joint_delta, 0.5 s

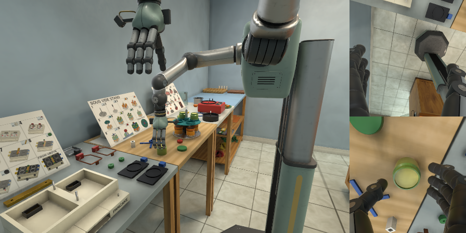R joints 86 0 -110 76 -69 1 67, 510 45 67, 0 0 -100, -17 98 0, 67, tips 0 -43 145, 23 41 147, 0 41 147, -23 40 147. L joints 8 137 6 119 -75 47 -145, 367 424 461, 0 0 -100, 0 -100 0, 126, tips 0 76 145, 23 -74 147, 0 -74 147, -23 -74 147. Torso joints 861. Base. Camera 149 901 466, 30 -91 -27, -95 -31 -2

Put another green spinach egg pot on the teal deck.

R481488468472534499489499t500500500i500501500m500499500r500500500 L501502501499499502498500 T498 B500500500
